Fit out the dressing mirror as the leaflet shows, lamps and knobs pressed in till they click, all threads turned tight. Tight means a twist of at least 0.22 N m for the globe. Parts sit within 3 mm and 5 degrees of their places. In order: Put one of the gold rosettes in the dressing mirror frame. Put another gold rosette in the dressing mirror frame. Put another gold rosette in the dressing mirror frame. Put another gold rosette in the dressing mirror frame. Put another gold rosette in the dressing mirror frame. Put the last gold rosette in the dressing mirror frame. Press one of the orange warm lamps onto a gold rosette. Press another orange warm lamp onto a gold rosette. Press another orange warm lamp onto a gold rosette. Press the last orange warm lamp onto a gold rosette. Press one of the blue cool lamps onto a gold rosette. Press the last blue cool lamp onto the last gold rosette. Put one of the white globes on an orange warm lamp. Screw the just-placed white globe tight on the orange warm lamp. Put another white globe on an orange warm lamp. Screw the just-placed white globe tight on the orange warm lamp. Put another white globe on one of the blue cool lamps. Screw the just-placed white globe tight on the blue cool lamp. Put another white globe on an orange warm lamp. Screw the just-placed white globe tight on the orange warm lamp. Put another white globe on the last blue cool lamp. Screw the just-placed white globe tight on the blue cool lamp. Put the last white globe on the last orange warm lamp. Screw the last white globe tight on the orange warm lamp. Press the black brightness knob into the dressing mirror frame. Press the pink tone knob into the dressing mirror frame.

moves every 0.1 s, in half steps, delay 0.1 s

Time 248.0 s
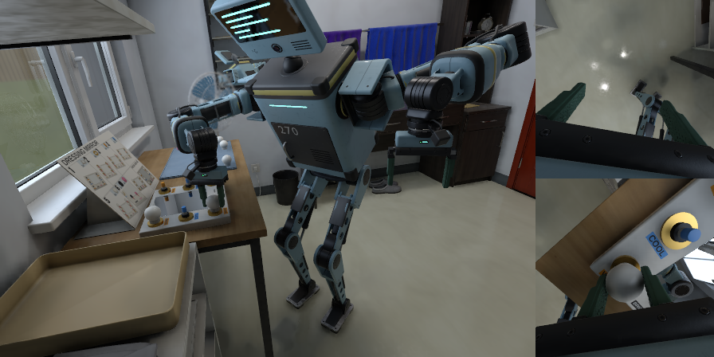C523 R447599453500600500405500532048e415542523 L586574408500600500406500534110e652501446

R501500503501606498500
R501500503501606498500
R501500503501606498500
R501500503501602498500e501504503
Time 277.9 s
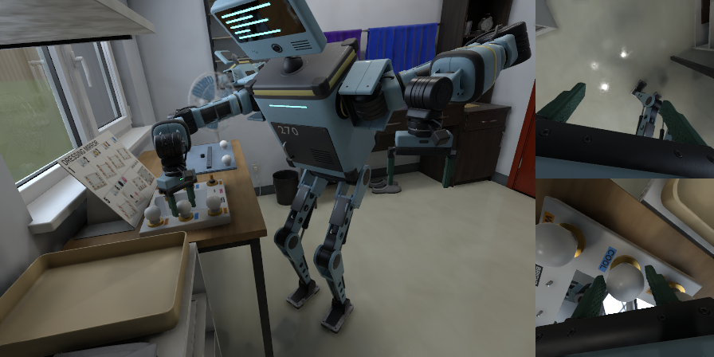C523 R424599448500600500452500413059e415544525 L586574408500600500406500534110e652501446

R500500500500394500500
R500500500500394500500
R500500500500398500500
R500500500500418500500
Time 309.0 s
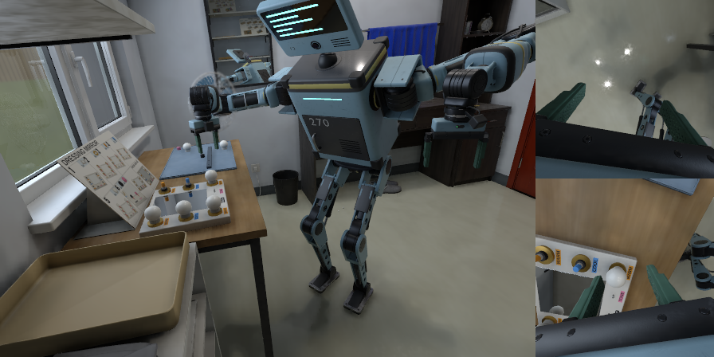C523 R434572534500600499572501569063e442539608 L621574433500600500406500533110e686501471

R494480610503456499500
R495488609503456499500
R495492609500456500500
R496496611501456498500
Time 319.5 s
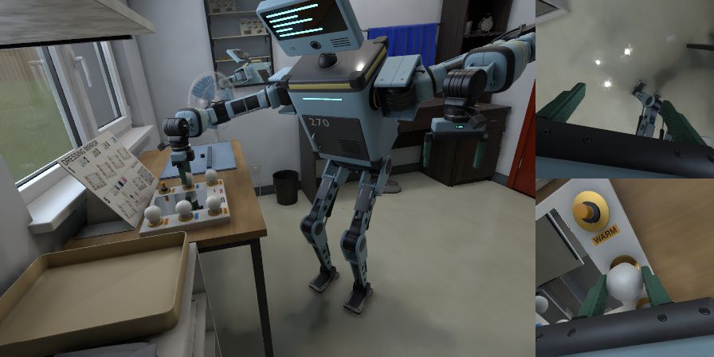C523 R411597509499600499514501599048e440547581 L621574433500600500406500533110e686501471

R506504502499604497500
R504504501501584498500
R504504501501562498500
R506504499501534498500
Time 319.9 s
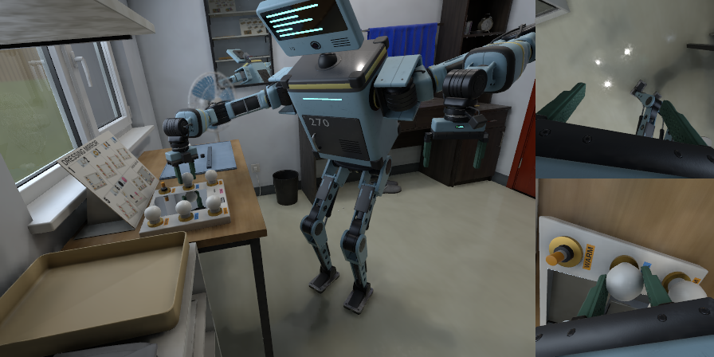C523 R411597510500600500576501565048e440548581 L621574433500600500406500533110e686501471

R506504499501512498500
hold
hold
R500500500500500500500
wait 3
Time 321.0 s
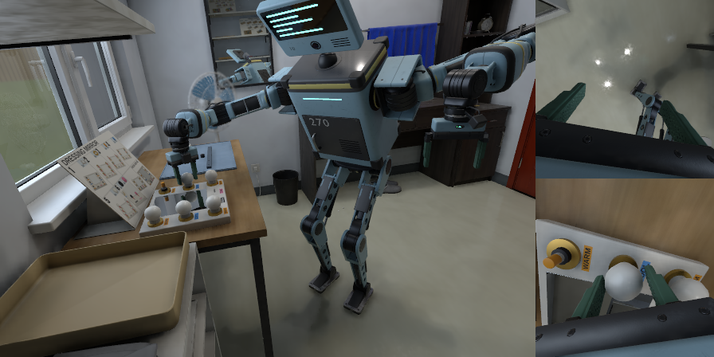C523 R412598509500600500571500571058e441548581 L621574433500600500406500533110e686501471

R502498501500396500500
R500500500500394500500
R498500499500394500500
R498500499501394498500
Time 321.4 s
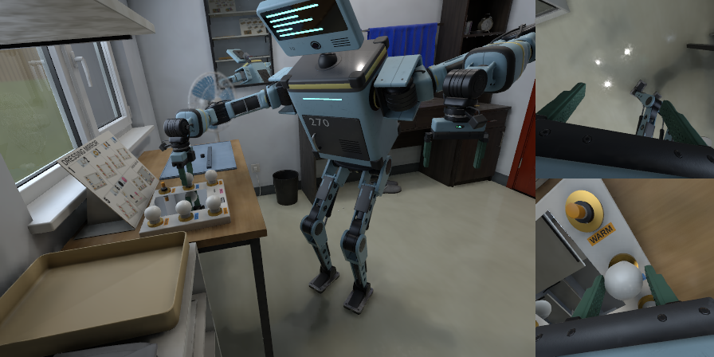C523 R412598509500600500502500600058e440547581 L621574433500600500406500533110e686501471

R500500500501394498500
R500500500500396500500
R500500500500396500500
R500500500500394500500
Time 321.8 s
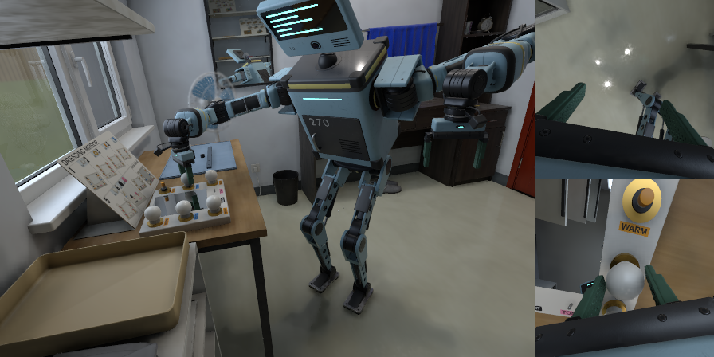C523 R412598509500600500424500565058e440546581 L621574433500600500406500533110e686501471

R500500500498394499500
R499500502498394499500
R499500502500394500500
R500500500500394500500
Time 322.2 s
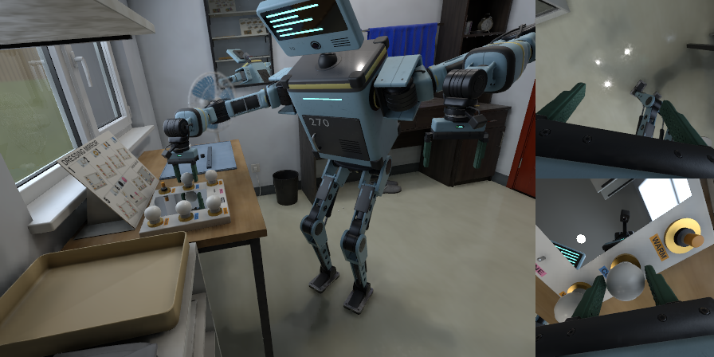C523 R412598510500600499400500502058e440545582 L621574433500600500406500533110e686501471

R500500500500394500500
R500500500500392500500
R500500500500394500500
R500500500500394500500
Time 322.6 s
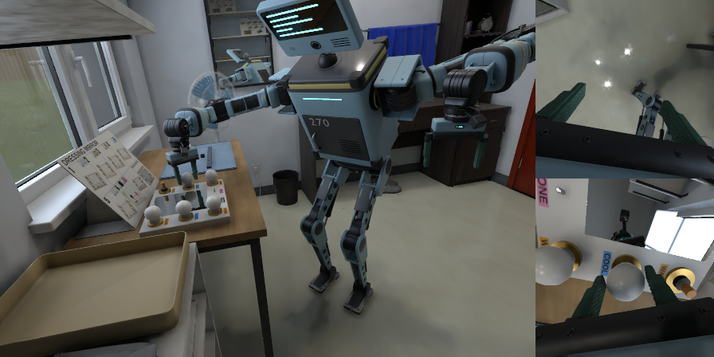C523 R412598510500600499428500430058e440544582 L621574433500600500406500533110e686501471

R500500500500394500500e497486498
R500500500501398498500
R500498500500416500500
R500500500500442500486
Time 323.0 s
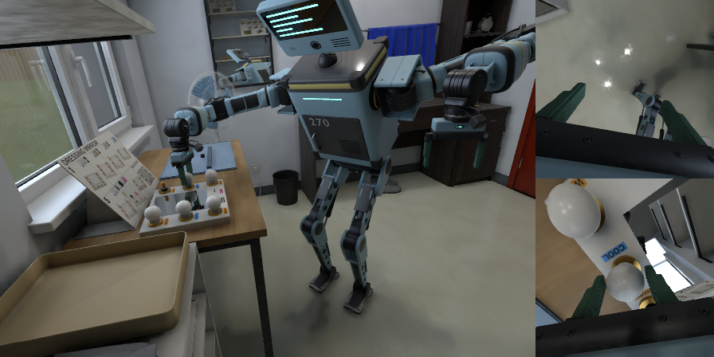C523 R412598509500600499502499400058e439542582 L621574433500600500406500533110e686501471

R500500500500488500500
R500500500500534500500
R500500500500572500500
R500502500500596500500
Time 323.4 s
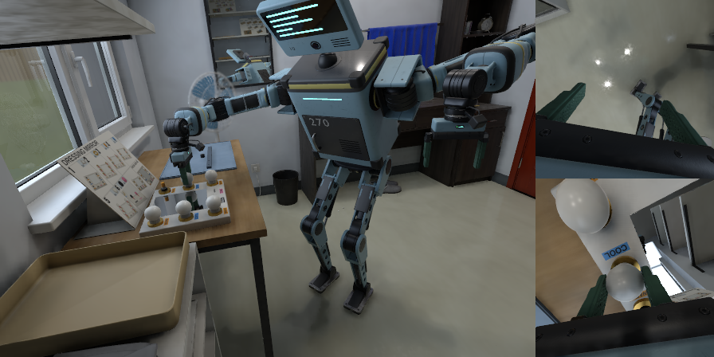C523 R412598509500600499494499400048e439542582 L621574433500600500406500533110e686501471

R500502500500606500500
R501502503500606500500
R501502503500604500500
R501502503500606500500
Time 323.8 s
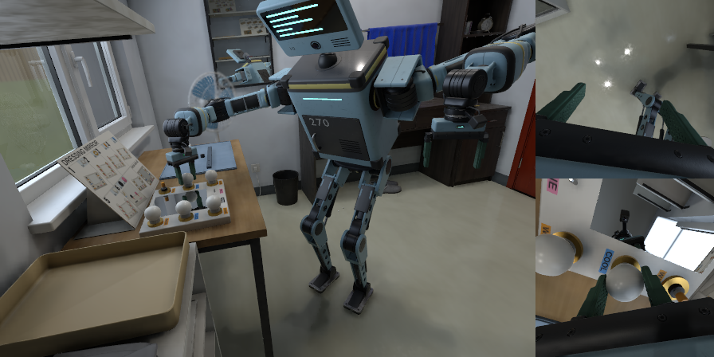C523 R412598509500600499426500433048e440544581 L621574432500600500406500533110e686501471

R501502503500606500500
R501500503500606500500
R501500503500608500500
R502500504502608501500e500498500
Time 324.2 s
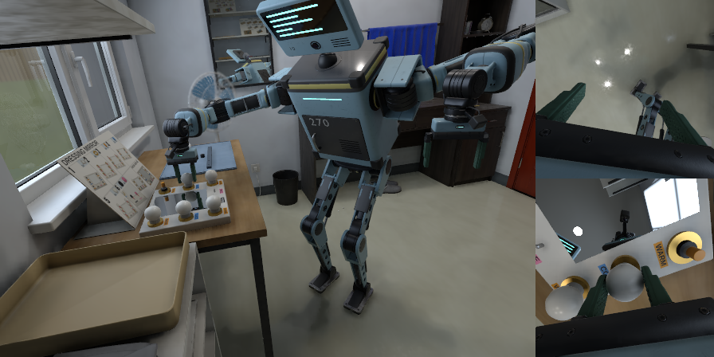C523 R411598509500600499400500505048e440545581 L621574432500600500406500533110e686501471

R502500504503606499500
R503502502501606498500
R503502502500606500500
R503502502500606500500
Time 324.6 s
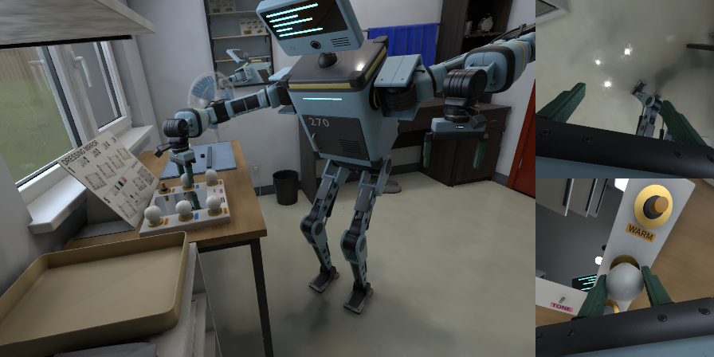C523 R411598509500600500433500575048e440545581 L621574432500600500406500533110e686501471

R503502502500606500500
R503502502501606498500
R503502502501604498500
R503502502500606500500e498500499
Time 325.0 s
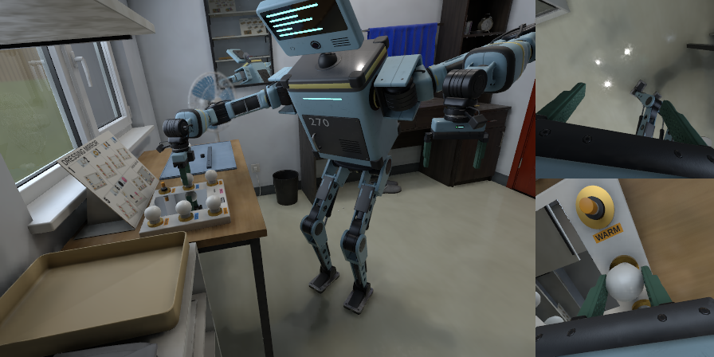C523 R411598509500600500506500600048e440547581 L621574432500600500406500533110e686501471

R504502501500606500500
R504502501500604500500
R503502499500584500500
R503500499500560500500
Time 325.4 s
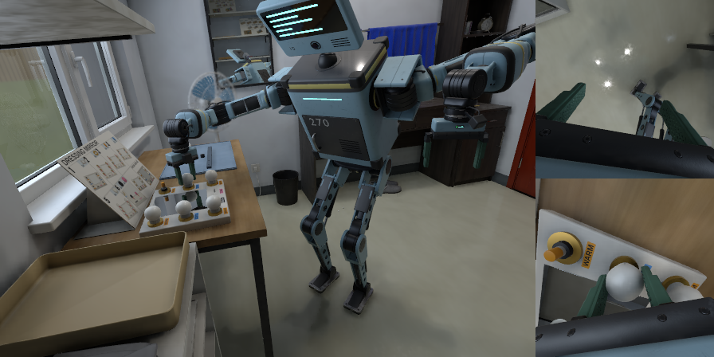C523 R411598509500600500573500568048e440548581 L621574433500600500406500533110e686501471

R503500499498532499500
hold
R503500499500502500500
hold
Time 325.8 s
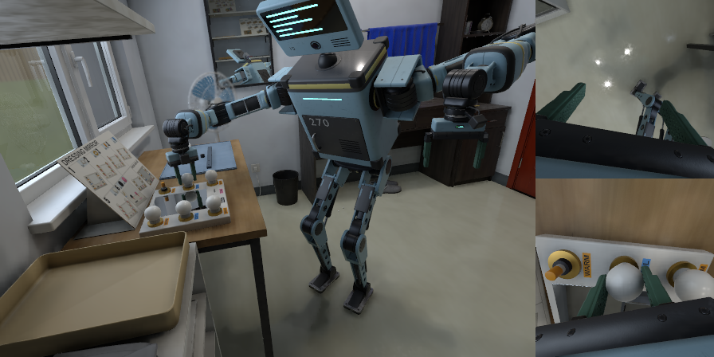C523 R411598509500600500585500552048e441548581 L621574433500600500406500533110e686501471

hold
R500500500500500500500
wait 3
R502500501500476500510
R503500499500450500500
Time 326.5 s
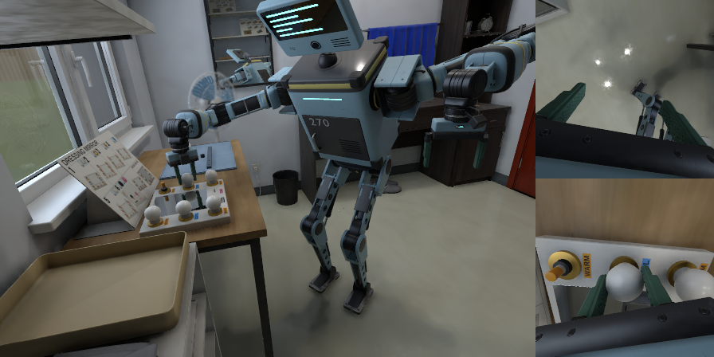C523 R411598510500600500586500551048e441548581 L621574433500600500406500533110e686501471

R503500499500424500500
R500500500500404500500
R500500500500396500500
R500500500501394498500
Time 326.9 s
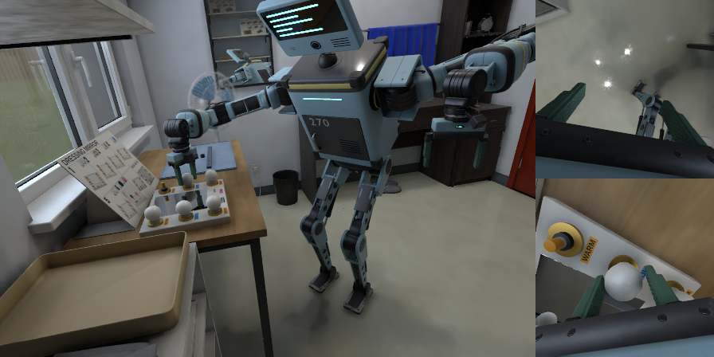C523 R412598510500600500549500587058e440548581 L621574433500600500406500533110e686501471

R500500500501394498500
R500500500500394500500
R500500500500394500500
R500500500500394500500
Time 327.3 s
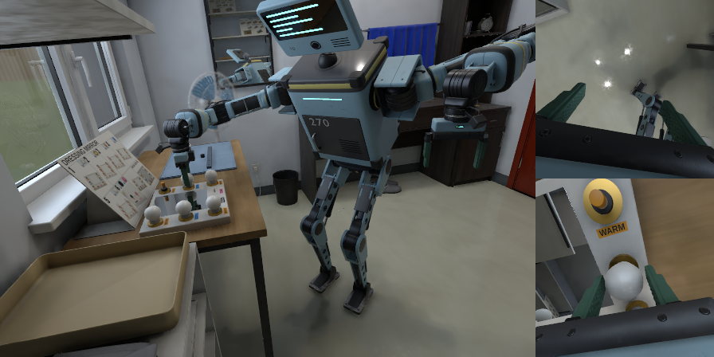C523 R412598510500600500473500596058e440547581 L621574433500600500406500533110e686501471

R498500499498394499500
R500500500498394499500
R500500500500394500500
R500500500500394500500
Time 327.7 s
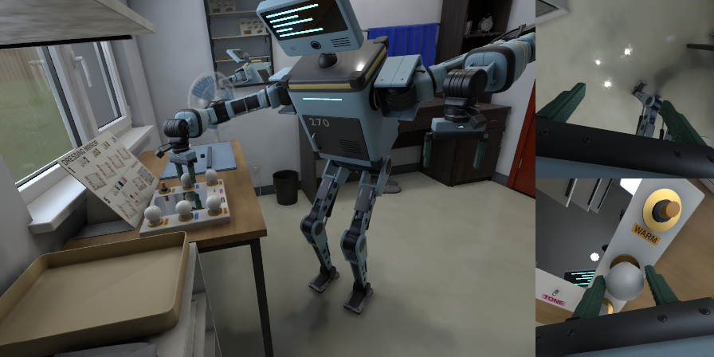C523 R412598509500600499413500549058e440546581 L621574433500600500406500533110e686501471

R500500500500394500500
R499500502500394500500
R500500500500394500500
R500500500500394500500
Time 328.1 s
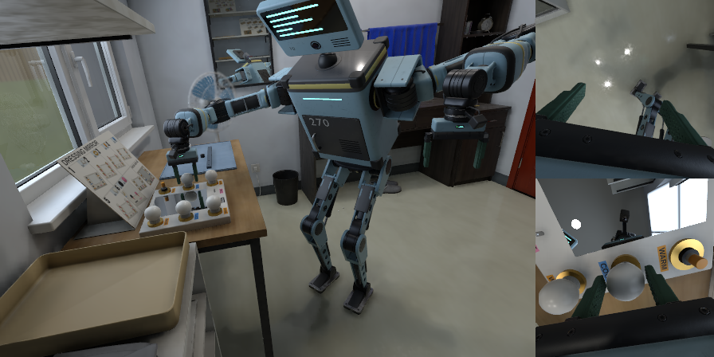C523 R412598510500600499404500473058e440545582 L621574433500600500406500533110e686501471

R500500500500394500500
R500500500500394500500
R500500500501394498500
R500500500501398498500e498488496
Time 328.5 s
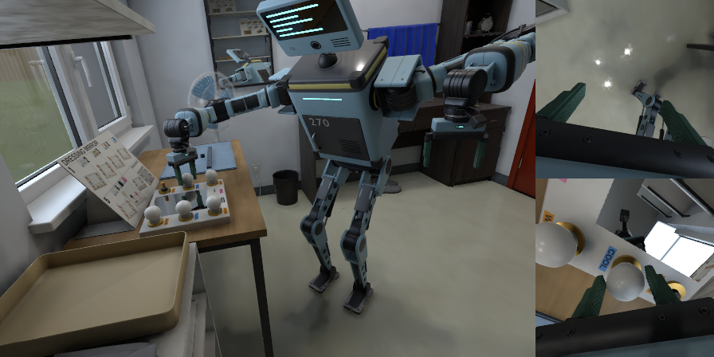C523 R412598510500600499451499413058e440544582 L621574433500600500406500533110e686501471

R500500500500416500500
R500500500500442500486
R500500500500488500500
R498500499500534500500
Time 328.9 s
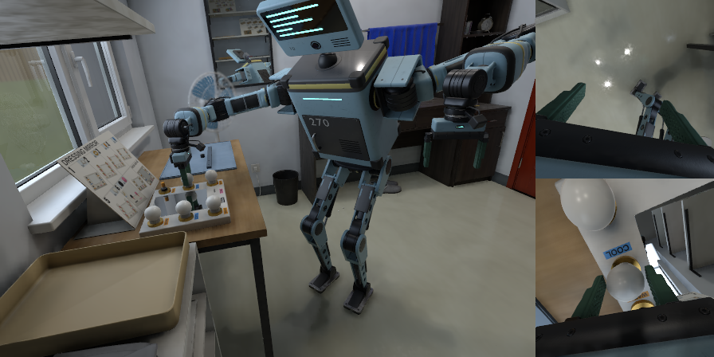C523 R412598509500600500512500401049e439543581 L621574433500600500406500533110e686501471

R500500500500572500500
R499500502500596500500
R499500502502606501495
R499500502502608501500
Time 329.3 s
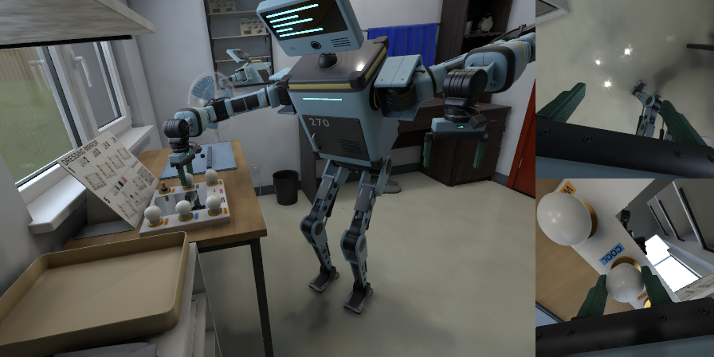C523 R412599509501600500467500406049e440543581 L621574432500600500406500533110e686501471

R499500502500606500500
R499500502500606500500
R501500503502606501500
R501500503502606501500e501498503
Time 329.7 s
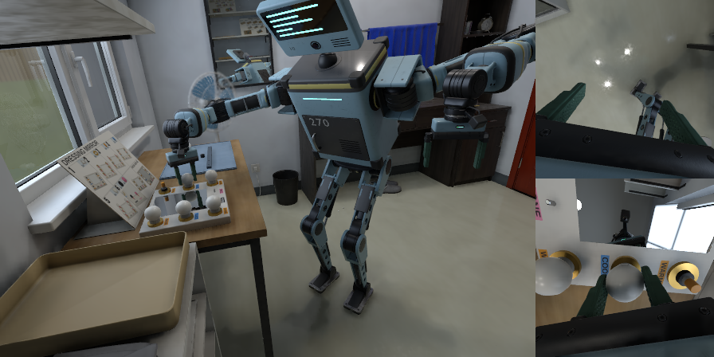C523 R412599509500600499410500457049e440545581 L621574432500600500406500533110e686501471

R501500503500606500500
R501500503500608500500
R501500503502606501500
R501500503502606501500
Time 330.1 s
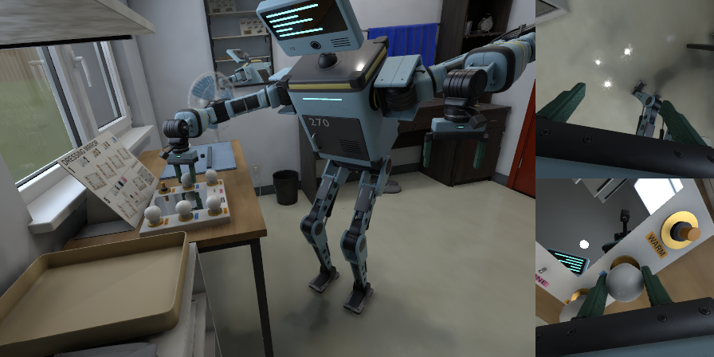C523 R411599509500600499410501543049e440546581 L621574432500600500406500533110e686501471

R502500504502606501500
R503500502502606501500
R503500502500606500500
R503500502500608500500
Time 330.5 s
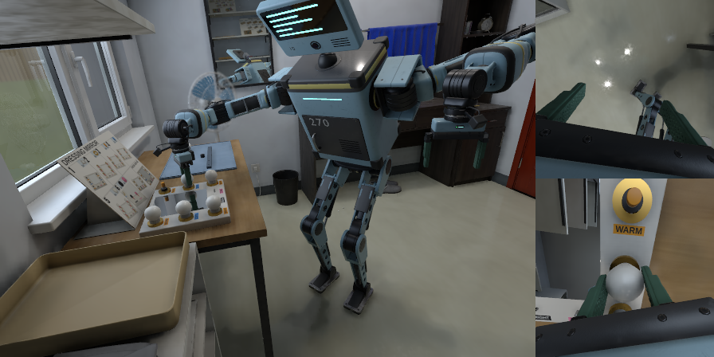C523 R411599509500600499457501590049e440547581 L621574432500600500406500533110e686501471

R503500502500606500500e500500500
R502500501501606498500
R502500501501606498500
R502500501500602500500
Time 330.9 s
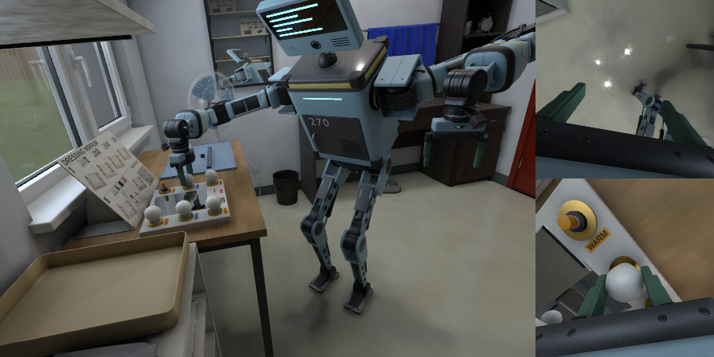C523 R411599509500600499535501594049e440548581 L621574432500600500406500533110e686501471

R502500501500584500500
R503500499500560500500
R503500499500532500500
hold
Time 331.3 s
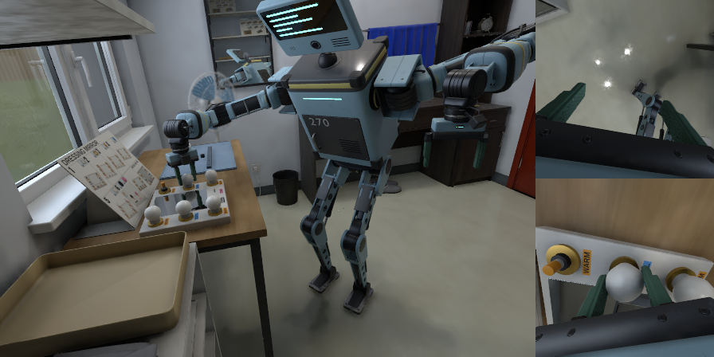C523 R412599509500600499584500554048e441549581 L621574433500600500406500533110e686501471

hold
R501500503500514500500
R501500503500528500500
R502500501501532498500
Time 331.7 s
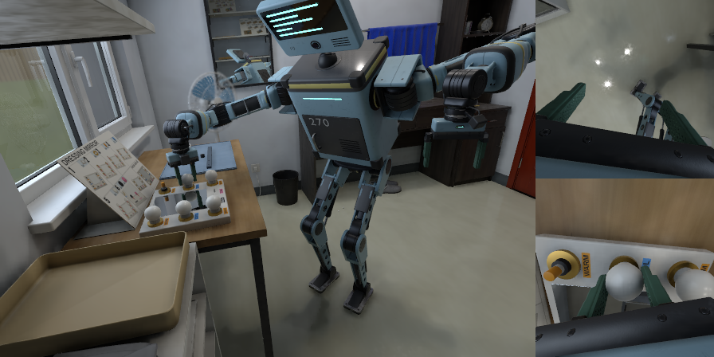C523 R411599509500600499587501549048e441549581 L621574432500600500406500533110e686501471

R502500501501532498500
R500500500500522500500
hold
hold
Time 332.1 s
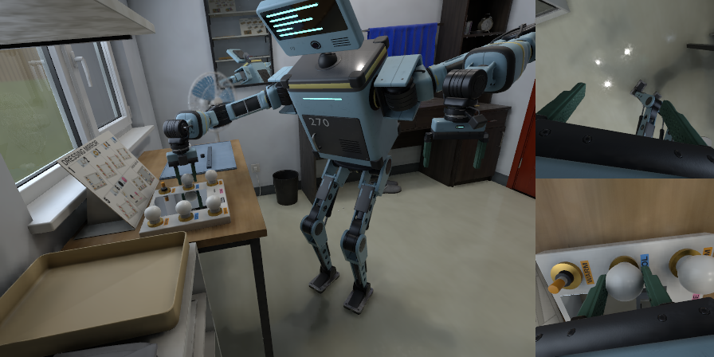C523 R411599509500600499595500532048e441550581 L621574433500600500406500533110e686501471

R501500503500504500515
hold
hold
hold
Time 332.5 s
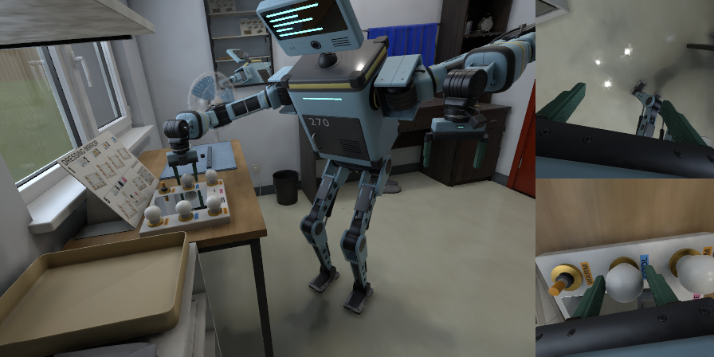C523 R412599510500600499595500531063e441550581 L621574433500600500406500533110e686501471

hold
hold
R501496498
R501478498
R498460499
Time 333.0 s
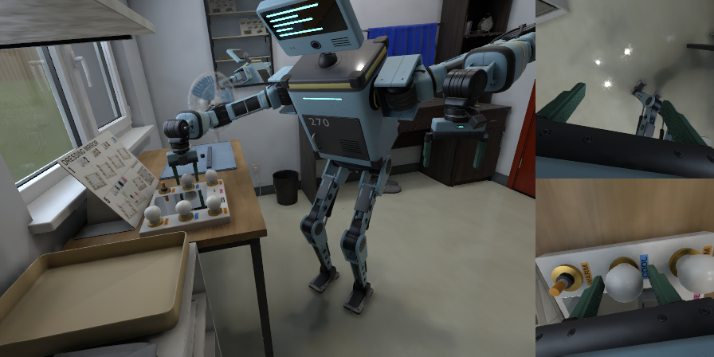C523 R412599510500600499595500530063e441550581 L621574433500600500406500533110e686501471

R499448502
R500448510500496500500
R502454533500490500500
R504466561503482499500
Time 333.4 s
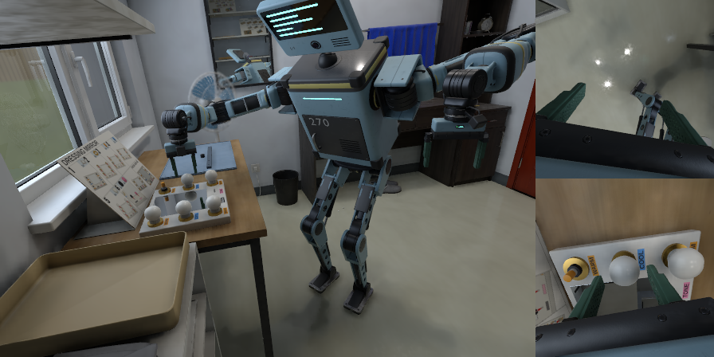C523 R412589510500600499595500531063e440546582 L621574432500600500406500533110e686501471

R506474587500472500500
R509482603500460500500
R509486611500452500500
R509490611501448498500
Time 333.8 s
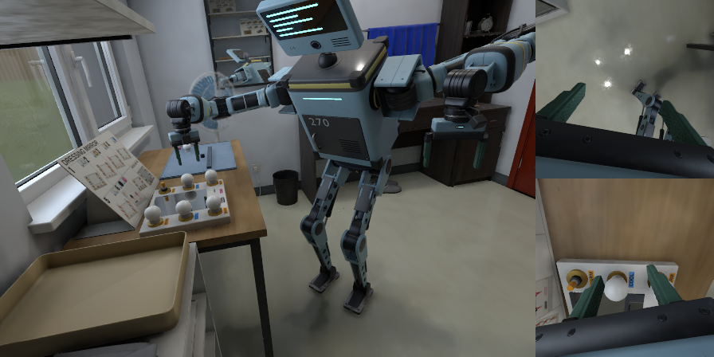C523 R413583527499600499587501550063e440543598 L621574433500600500406500533110e686501471

R510492609501448498500
R508492608501446498500
R508492608503446499500
R510492609503446499500
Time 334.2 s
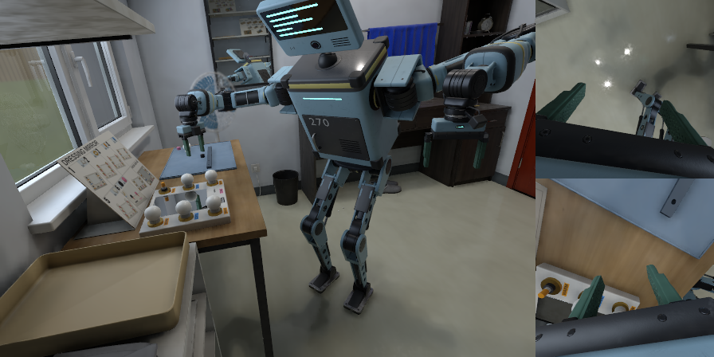C523 R415581551500600499561500579063e446538621 L621574433500600500406500533110e686501471

R510494609501446498500
R508494608500446500500
R509492611500446500500e564456573
R509492611501446498500e568462567
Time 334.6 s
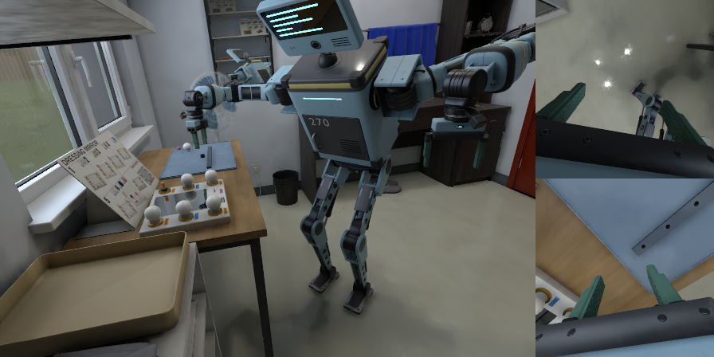C523 R416580574500600500525500597063e458528639 L621574433500600500406500533110e686501471

R510492609501446498500
R510494609501446498500
R508494608501446498500
R508494608501446498500e564476537
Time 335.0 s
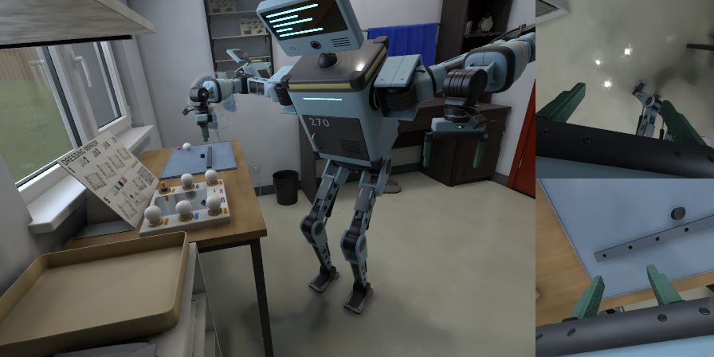C523 R418579601500600499481501598063e476518654 L621574433500600500406500533110e686501471

R509492611501446498500e562484533
R509492611501446498500e561484528
R509492611501446498500e555490523
R508492608501448498500
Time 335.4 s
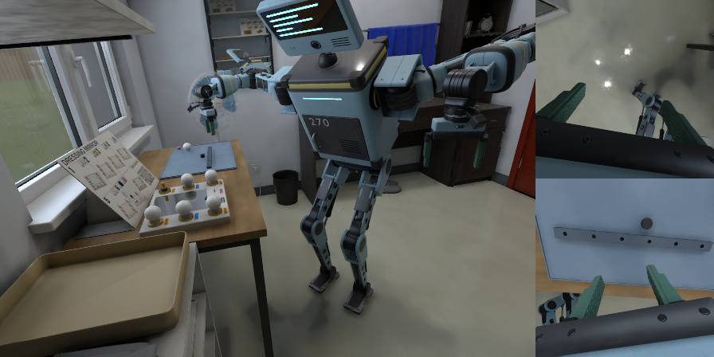C523 R420577622500600499448501586063e486515660 L621574433500600500406500533110e686501471

R508492605500456500500
R510494599500466500500
R507496578503476499500
R504498554503486499500e514504505
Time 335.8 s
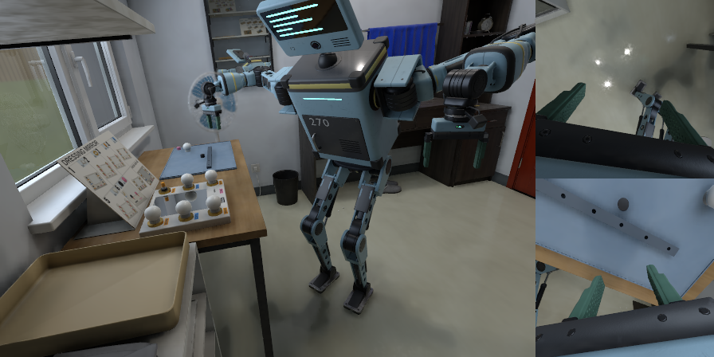C523 R422576647500600499423500563063e496514664 L621574433500600500406500533110e686501471

R501498527500494500500
R500498510500498500500
hold
hold
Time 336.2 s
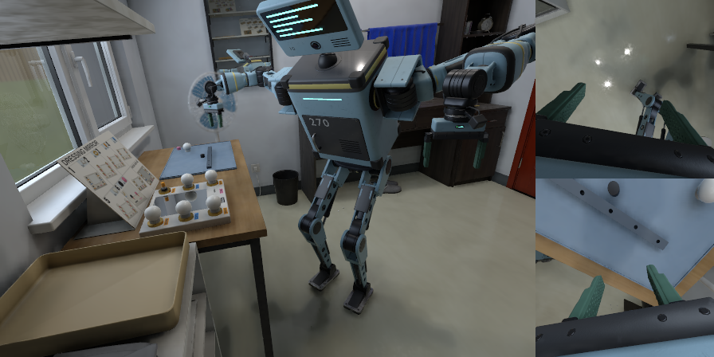C523 R422576652500600499420500560063e497514664 L621574433500600500406500533110e686501471

hold
hold
B501499500
B503495500
B506489500
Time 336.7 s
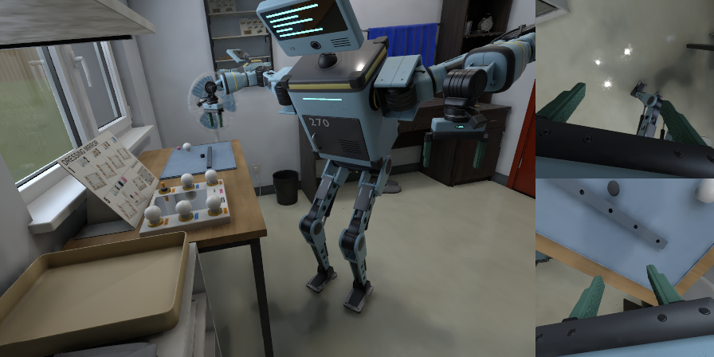C523 R421575652500600500420500560063e496514664 L621574433499600500406499533110e685501471

B510482500
B514477500
B516473500
R498502499 B518469500
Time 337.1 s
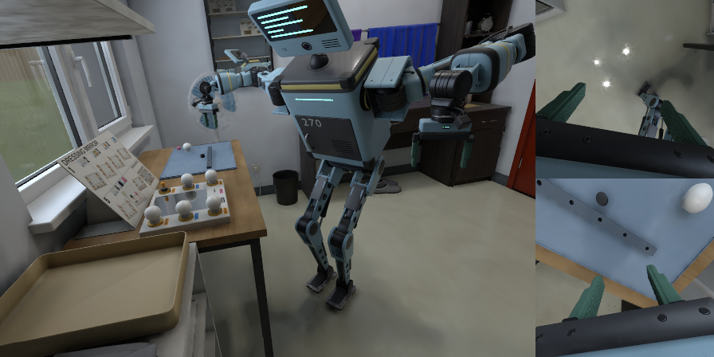C523 R413576654500600500420500560063e490514666 L612574435500600500406500533110e679501473

B520467500
B521465500
B521464499
B521464499
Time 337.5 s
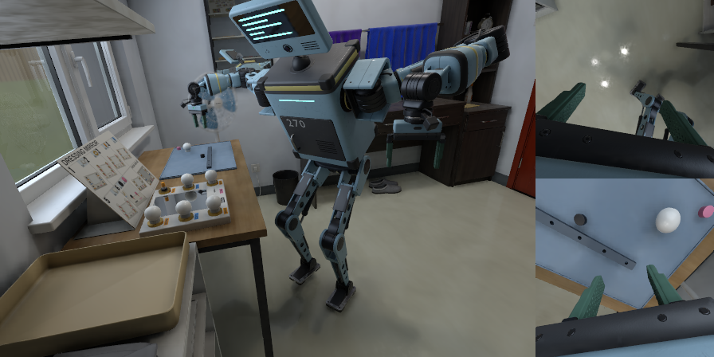C523 R396576658500600500420500560063e474514669 L595574438500600500406500533110e663501476

B520466500
B519468500
B517471500
B514475500
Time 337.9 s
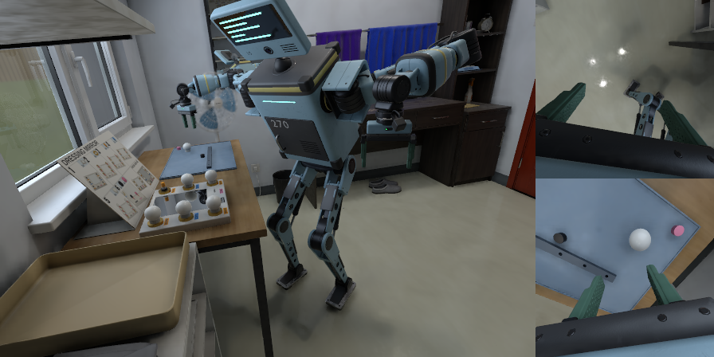C523 R379576662500600500420500560063e457514673 L578574442500600500406500534110e646501480

B511481500
B508486500
B505492500
hold
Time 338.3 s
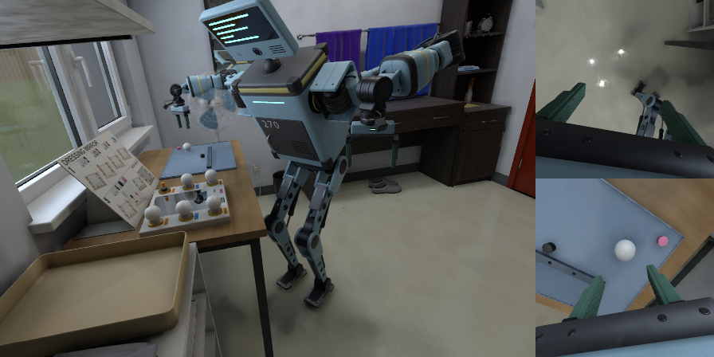C523 R371576664500600500420500560063e447514676 L570574445500600500406500533110e636501483

hold
hold
hold
hold
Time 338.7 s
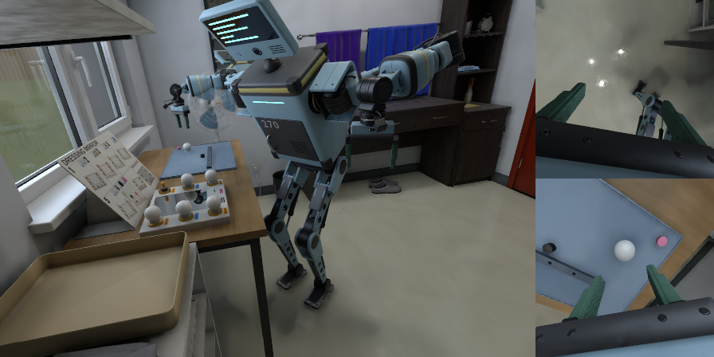C523 R371576664500600500420500560063e446514676 L570574444500600500406500534110e635501483

hold
hold
R500520500500494500500
R498542499500486500500
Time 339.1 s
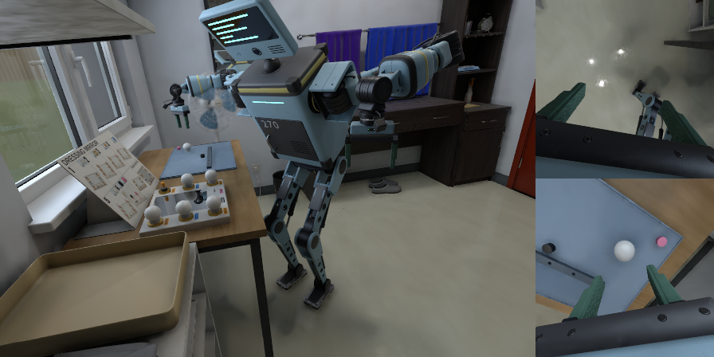C523 R371576664500600500420500559063e446514676 L570574444500600500406500534110e635501483

R496566495500476500500
R496578495500470500500e486522500
R497570498500474500500e484522499
R497550498500482500500e491514499
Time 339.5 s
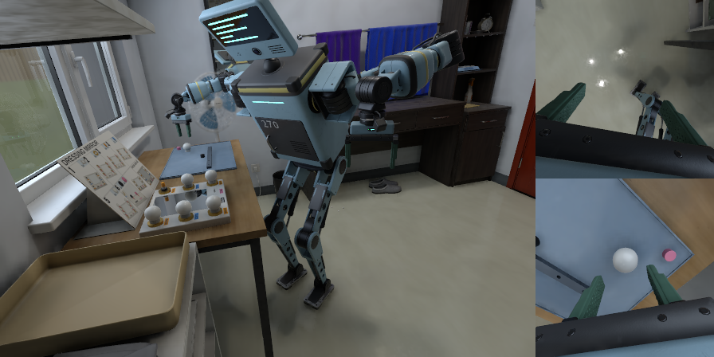C523 R370591663500600500410500544063e444517676 L569574444500600500406500533110e635501483

R499526497500490500500
hold
hold
hold
R501512503
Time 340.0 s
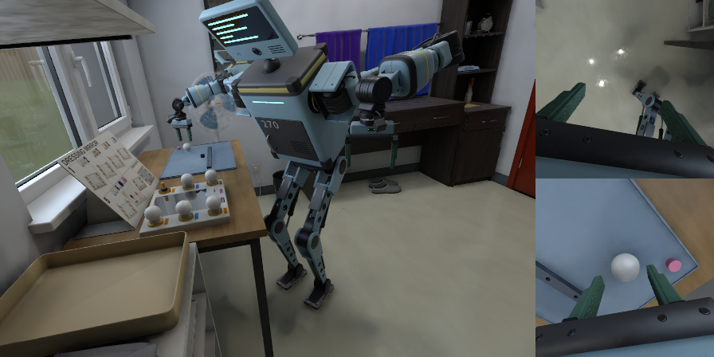C523 R370595663500600500408500538063e442519676 L569574444500600500406500534110e635501483

R501528506
R499542504
R499548502
R500542500
